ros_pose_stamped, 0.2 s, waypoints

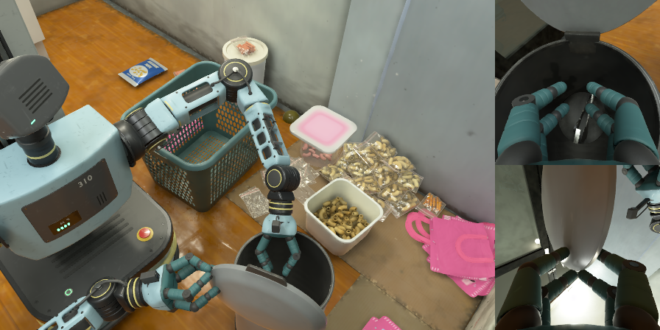R 476 86 515, 64 71 29, -72 69 -11, 29, tips 19 -18 130, 19 27 131, -19 8 127, -19 -8 127. L 508 268 343, 48 -58 -65, -83 -54 -13, 27, tips 19 20 131, 19 -23 131, -19 -20 131, -19 20 131. Camera 758 -119 1241, -45 48 -75, 72 69 2
right_pose: {position: {x: 0.4758, y: 0.0860, z: 0.5154}, orientation: {x: -0.273, y: 0.529, z: 0.287, w: 0.750}}
right_gripper: {position: 0.0291}
right_thumb: {thumb_x: 0.0186, thumb_y: -0.0183, thumb_z: 0.1303}
right_index: {index_x: 0.0186, index_y: 0.0270, index_z: 0.1306}
right_middle: {middle_x: -0.0186, middle_y: 0.0083, middle_z: 0.1270}
right_ring: {ring_x: -0.0186, ring_y: -0.0084, ring_z: 0.1271}
left_pose: {position: {x: 0.5080, y: 0.2676, z: 0.3426}, orientation: {x: 0.787, y: -0.456, z: 0.391, w: 0.143}}
left_gripper: {position: 0.0273}
left_thumb: {thumb_x: 0.0186, thumb_y: 0.0204, thumb_z: 0.1309}
left_index: {index_x: 0.0186, index_y: -0.0230, index_z: 0.1306}
left_middle: {middle_x: -0.0186, middle_y: -0.0202, middle_z: 0.1307}
left_ring: {ring_x: -0.0186, ring_y: 0.0203, ring_z: 0.1310}

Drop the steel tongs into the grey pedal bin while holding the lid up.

right_pose: {position: {x: 0.4762, y: 0.0863, z: 0.5157}, orientation: {x: -0.275, y: 0.528, z: 0.289, w: 0.750}}
right_gripper: {position: 0.0145}
right_thumb: {thumb_x: 0.0186, thumb_y: -0.0127, thumb_z: 0.1289}
right_index: {index_x: 0.0186, index_y: 0.0128, index_z: 0.1268}
right_middle: {middle_x: -0.0186, middle_y: 0.0078, middle_z: 0.1268}
right_ring: {ring_x: -0.0186, ring_y: -0.0079, ring_z: 0.1268}
left_pose: {position: {x: 0.5081, y: 0.2676, z: 0.3425}, orientation: {x: 0.787, y: -0.456, z: 0.391, w: 0.143}}
left_gripper: {position: 0.0263}
left_thumb: {thumb_x: 0.0186, thumb_y: 0.0213, thumb_z: 0.1309}
left_index: {index_x: 0.0186, index_y: -0.0215, index_z: 0.1311}
left_middle: {middle_x: -0.0186, middle_y: -0.0212, middle_z: 0.1305}
left_ring: {ring_x: -0.0186, ring_y: 0.0212, ring_z: 0.1310}
